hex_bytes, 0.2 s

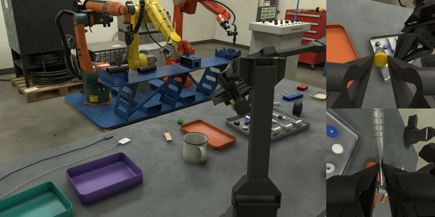R 327 442 1088, -18 67 -72, -30 -73 -61, 7. L 272 423 1072, 31 69 65, 88 -46 7, 23. Camera 582, 0 39 92, 100 -1 0

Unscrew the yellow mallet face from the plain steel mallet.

800800800800800800FFF80B82D7B97EE80280BCC4
